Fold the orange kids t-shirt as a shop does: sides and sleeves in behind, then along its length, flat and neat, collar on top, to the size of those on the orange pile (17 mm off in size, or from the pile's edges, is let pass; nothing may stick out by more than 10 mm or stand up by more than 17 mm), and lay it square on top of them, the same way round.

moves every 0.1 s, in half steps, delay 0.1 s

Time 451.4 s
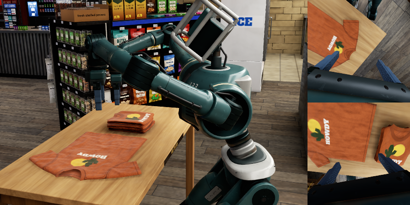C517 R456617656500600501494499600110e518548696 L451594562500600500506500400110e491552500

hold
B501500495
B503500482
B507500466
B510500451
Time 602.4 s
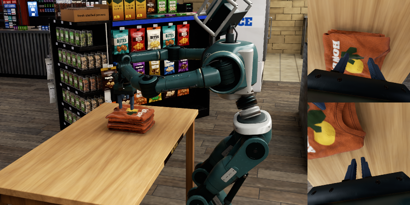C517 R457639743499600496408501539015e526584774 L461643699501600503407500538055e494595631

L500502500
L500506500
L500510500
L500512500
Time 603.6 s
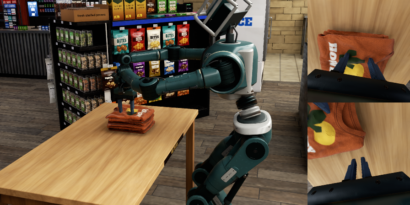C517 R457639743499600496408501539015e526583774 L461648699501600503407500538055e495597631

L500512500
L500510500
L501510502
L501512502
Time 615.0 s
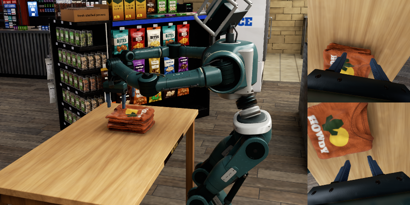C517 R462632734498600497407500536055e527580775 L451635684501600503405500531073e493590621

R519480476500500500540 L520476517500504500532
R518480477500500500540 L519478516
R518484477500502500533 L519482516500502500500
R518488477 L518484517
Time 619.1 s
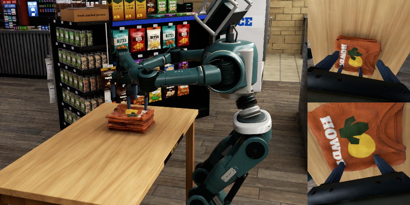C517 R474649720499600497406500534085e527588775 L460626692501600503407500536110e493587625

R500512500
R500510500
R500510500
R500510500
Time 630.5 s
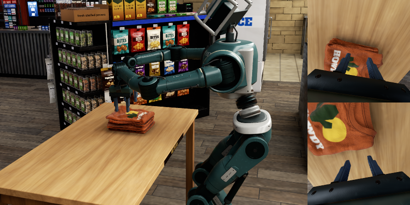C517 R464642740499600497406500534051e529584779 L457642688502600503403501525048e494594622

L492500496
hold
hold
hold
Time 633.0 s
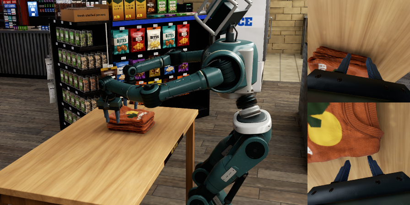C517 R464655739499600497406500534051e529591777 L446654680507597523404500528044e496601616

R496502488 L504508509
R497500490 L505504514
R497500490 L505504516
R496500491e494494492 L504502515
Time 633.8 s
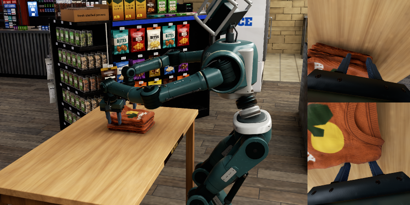C517 R462655734499600497406500534051e527591773 L448657685507597524404500528044e496603618

hold
hold
hold
R502498506498498501500 L497498492
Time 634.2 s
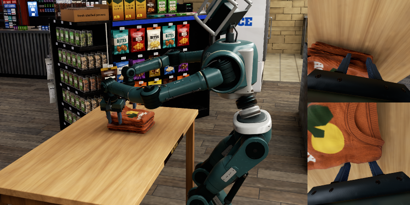C517 R462655734499600497406500534051e527591773 L448657686507597524404500528044e496603619

R504496512 L495498484
R506494515 L494494482499500498500
R505490514 L495492484497500500500
R503486510 L496488488497500502500
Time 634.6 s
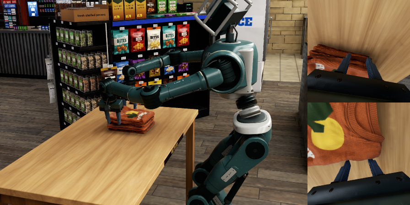C517 R463654737498600496406500533051e528590776 L447656683508597524404501528044e496603617

R502482506 L498484491496500501500
R502476503 L500476493496500501500
R502470503 L501470494494502502500
R501466502 L502464496492502503500
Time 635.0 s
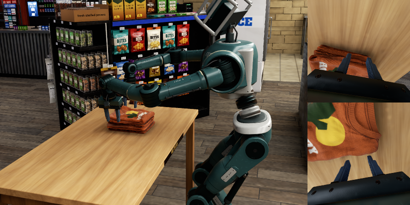C517 R464650738498600496406500534051e529588777 L447652681507598521404501528044e496600616

R503464500 L503462498492502503500
R503466498 L504464499494502502500
R504466495500500500540 L507464502494502502540
R504466489500502500540 L513464508494502502540
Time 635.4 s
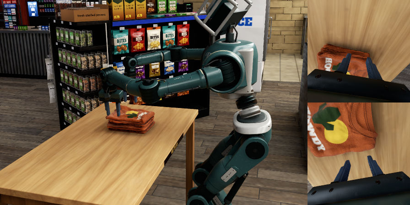C517 R464642738498600496406500534051e529585779 L447643680505599516404500529044e495596616

R506466485500502500540e495476496 L514464512494502502540
R508468481500502500540 L516468515494504502540
R507470480500502500536 L518470514494504502540
R507474480 L519472516494502502536
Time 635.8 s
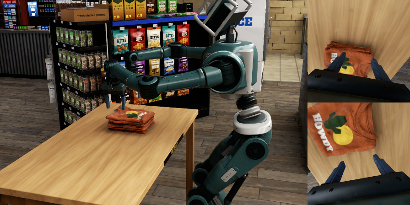C517 R466634734498600496406499535087e529581778 L451636683503599511405500531078e494592618

R510476480 L518474517494502502500
R510478480 L518478517
R510480480499502498500 L518482514496502501500
R510484480 L516484515496504501500
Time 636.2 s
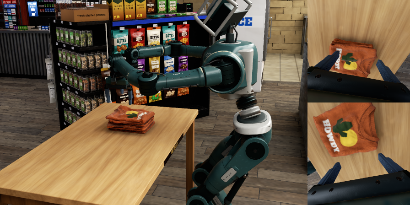C517 R468629730498600496406500535110e528578777 L455630686502600507406499533110e493589620

R508488481 L518486517
R508490481 L516488515498502501500
R507490482500502500500 L515490514498502501500
R506492485 L514492512497502500500
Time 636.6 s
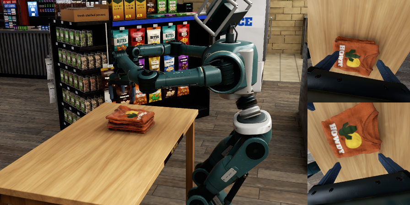C517 R470626725499600496407500536110e528577776 L458627690501600505406499535110e493587623

R506494488 L510494510
R505496494 L506496505
hold
hold
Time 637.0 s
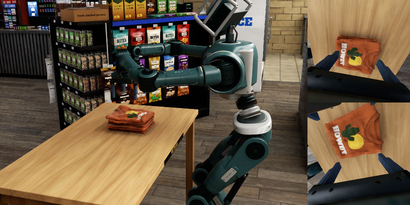C517 R471625723499600496407500537110e527576775 L460626692501600504407500536110e493587624

hold
R491504502500500500460
R485506504500500500460
R481510504497500500460
R478512504496500501460
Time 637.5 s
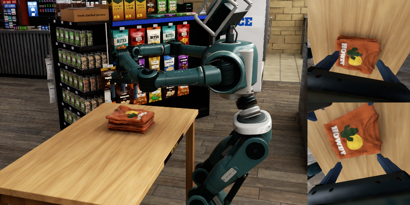C517 R469626724499600496407500537098e527577774 L460626692501600504407500536110e493587624

R475516504495498504460
R472518503495498504460
R471520504496498501460
R468522504494498502460
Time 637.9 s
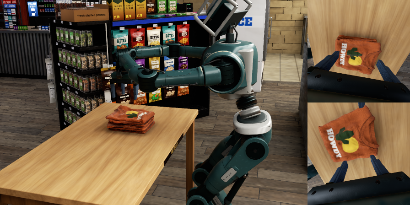C517 R464629725497600492407500536062e526579773 L460626692501600504407500536110e493587624

R470524503495498504460
R472526503497498502460
R474526502496498501465
R475528504494498502500
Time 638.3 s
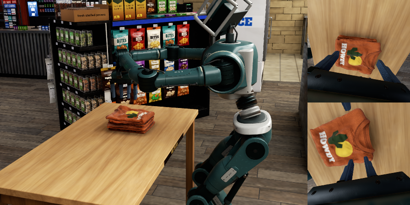C517 R457634725496599489406501534026e524583769 L460626692501600504407500536110e493587624

R477528502e494506485
R478528501497498502500e496508485
R483524500
R486524501498500501500
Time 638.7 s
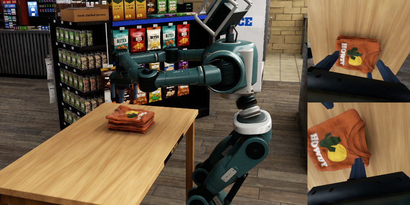C517 R452641726496599485406501533000e523585766 L460626692501600504407500536110e493586624

R487520500
R490516500498500501500
R496508501
R498502501
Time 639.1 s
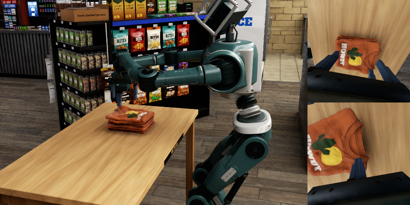C517 R449645726495599484406501533000e522588763 L460626691501600504407500536110e493586624

hold
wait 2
R500504500
R500510500
R500512500
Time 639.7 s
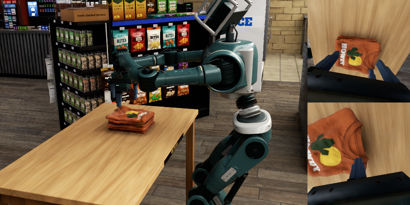C517 R449646726495599484406501533000e522588762 L460626692501600504407500536110e493586624

R500512500
R500512500
R500510500
R500510500
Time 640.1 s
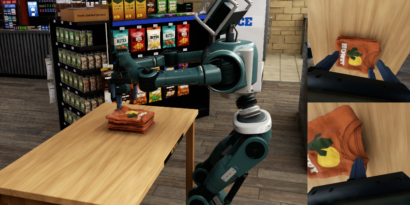C517 R449649726495599484406501533000e522590762 L460626692501600504407500536110e493586624

R500512500
R502512499
R502510499
R500510500
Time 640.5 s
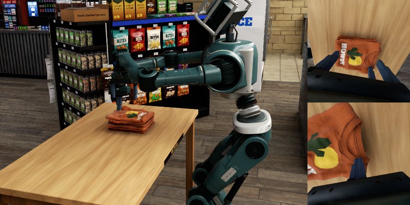C517 R449651726495599484406501533000e522591762 L460626692501600504407500536110e493586624

R500512500
R499510498
R499510498
R500510500
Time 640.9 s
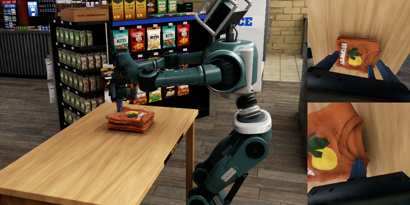C517 R449653726495599484406501533000e522592761 L460626692501600504407500536110e493586624

R500508500
R500508500
R500508500
R500508500
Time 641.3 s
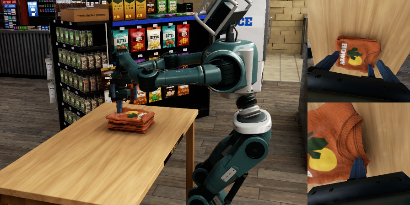C517 R449655726495599484406501533000e522593761 L460626692501600504407500536110e493586624

R500506500
hold
hold
R500502497
R499500496
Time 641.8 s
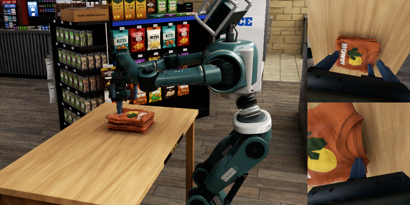C517 R449656726495599484406501533000e522594761 L460626692501600504407500536110e493586624

R498500494
R497500492
R497502492
R497502492
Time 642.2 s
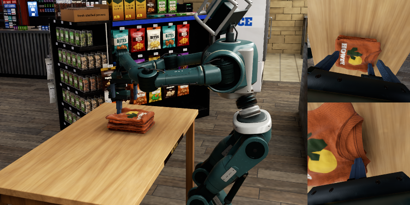C517 R449656725495599484406501533000e521594759 L460626692501600504407500536110e493586624

R498500491
R498500491
hold
hold
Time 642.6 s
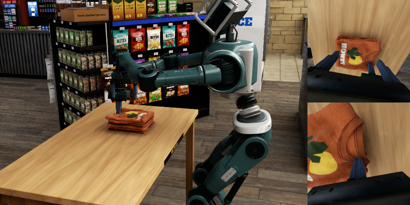C517 R448656723495599484406501533000e521594758 L460626692501600504407500536110e493586624

hold
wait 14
R500494500
R500486500498498501500
R500480500
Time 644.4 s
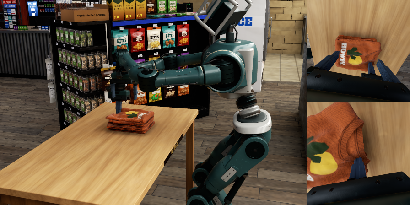C517 R448656723495599484406501533000e521593758 L460626692501600504407500536110e493586624

R500476500
R499472498
R500470500
R504468502502502499500e498476507
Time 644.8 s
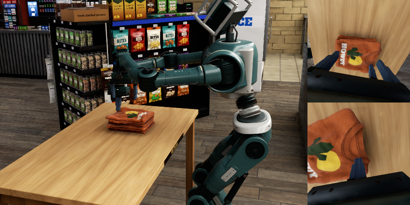C517 R448650723495598483405500532000e521591759 L460626692501600504407500536110e493586624

R505464504
R508462504504502499500
R512464503504502499540
R515468504503502498540
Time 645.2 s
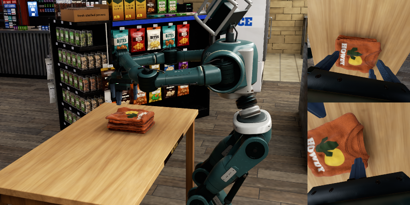C517 R450642724495599486406500533000e521586762 L460626692501600504407500536110e493586624

R518468504503502498540
R521470502504502499540
R524472502506502498540
R527474502505502496540
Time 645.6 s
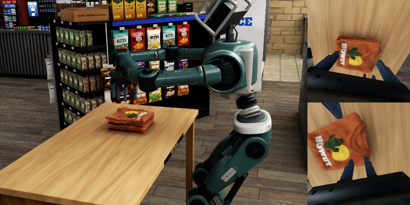C517 R454635724495599489406500535035e522583765 L460626692501600504407500536110e493586624

R530476500503502498540
R532478499503502498540 L500500500498500501500
R532480499505500496540
R532484499504500499540
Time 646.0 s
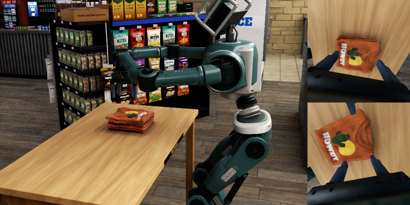C517 R461629724497600492407500536071e524580770 L460626692501600503407500536110e493586624

R530486497504502499535e512482519
R529488498503502498500e507484512
R526490498503500498500
R523494498
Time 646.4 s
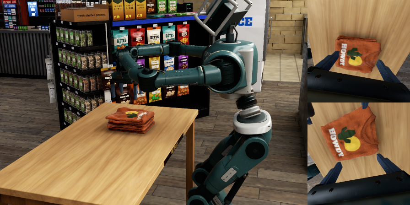C517 R467626724498600495407500537107e526577773 L460626691501600503407500536110e493586624

R519494498502500499500
R512496499
hold
hold
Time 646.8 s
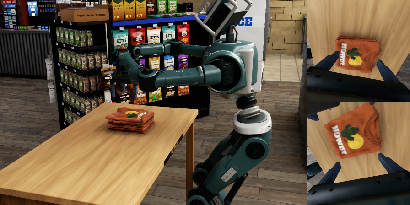C517 R471625723498600497407500537110e527576775 L460626692501600503407500536110e493586624

hold
R509494498 L508494497501500502500
R519488498501502502500 L517488492
R528482497 L525482486502500503500
R532478496502500503500 L529478486502500506500
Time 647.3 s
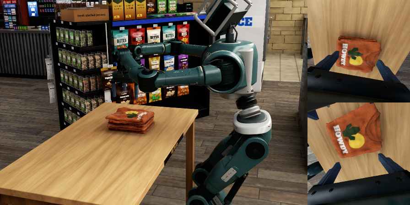C517 R473624723498600497407499538110e528575776 L462625691500600504407499536110e493586622

R538474494502500506500 L534476482502500506500e502490466
R544472495502500506500 L539474478501500504500e502478463
R546472495502500506500 L543472477501500504500e504478462
R549472495502500506500 L545472476502500506500e504472459
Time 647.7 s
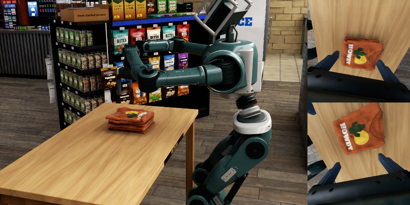C517 R481618722494600499408495538110e531572781 L470619687496600505407494535110e493584615

R552470493502500506500 L546472475502500506500e507468457
R554470492502500506500 L547472472502500506500e510474460
R554470495502500506500e516484515 L547472472502500506500
R552472496502500506500e516480515 L545474473502500506500
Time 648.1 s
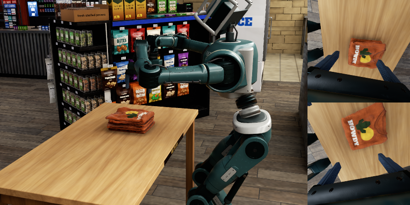C517 R492612721488599500408489538110e535569785 L480613681490599507407488535110e495578605

R549472495502500506500e514478512 L542474476502500506500
R546480495501498504500e512484509 L541480474502500506500e516474468
R542482496501500504500 L535480476502500506500e514468469
R539482495501500504500 L532482479501502504500e510484477
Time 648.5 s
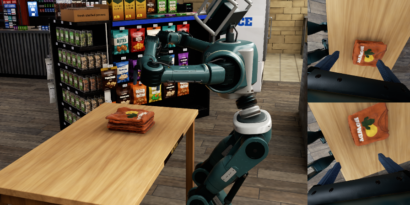C517 R503606720483599502409483537110e538565788 L489607675485598509408482535110e498573598

R530486497502500503500 L525486484500502503500
R522490499502500503500 L519490486500500503500
R514496499 L511494492
R504498499
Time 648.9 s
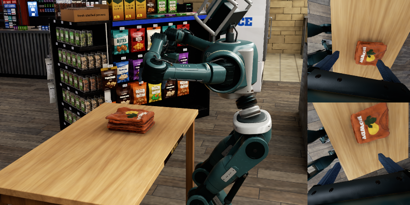C517 R510603719479598503409480537110e540562789 L495604671481598510409479535110e499570594

hold
hold
hold
hold
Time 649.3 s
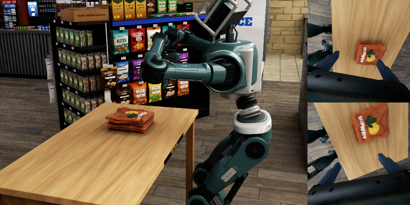C517 R511603719479598503409480537110e540562789 L496604671481598510409479535110e499570594

hold
hold
hold
hold
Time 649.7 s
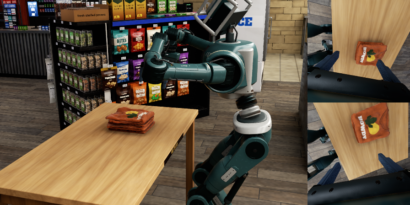C517 R511603719479598503409480537110e540562789 L496604671481598510409479535110e499570594

hold
hold
hold
hold
